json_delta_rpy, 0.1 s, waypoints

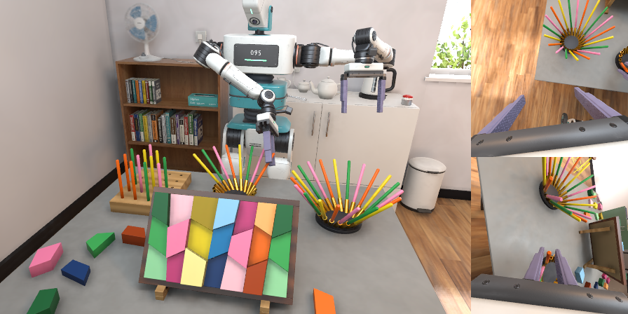R 563 143 121, 66 19 -72, 75 -22 62, 28. L 387 451 291, 24 9 -97, 34 -94 0, 128. Base. Camera 1652 271 598, -90 -21 -39, -24 97 1

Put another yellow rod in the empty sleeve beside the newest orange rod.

{"right": {"position": {"x": -23.1, "y": -5.6, "z": 28.5}, "rotation": {"roll": -0.1, "pitch": 0.2, "yaw": -0.1}}, "left": {"position": {"x": -0.6, "y": 0.6, "z": 0.1}}, "base": {"forward": -0.1, "left": -0.1, "turn_left": 0.0}}
